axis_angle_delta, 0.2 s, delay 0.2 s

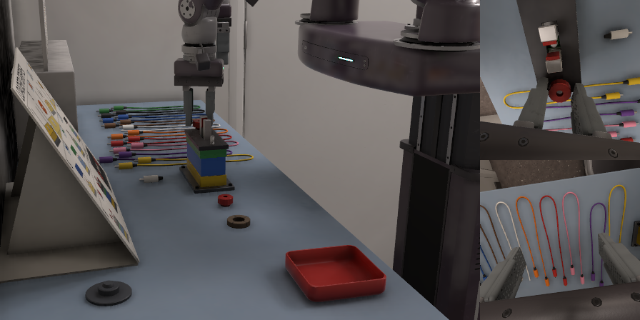R 234 -413 1059, 0 0 -100, 0 100 0, 94. L 334 -197 962, 0 0 -100, 93 -37 0, 32. Base. Camera 671 1015 1264, -32 -90 -29, -94 33 1

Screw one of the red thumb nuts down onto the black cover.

right position: 0.0 0.0 0.0
left position: 0.1 0.0 0.0; rotation: 0.00 0.00 1.00 51.4
base: 0.0 0.0 0.0
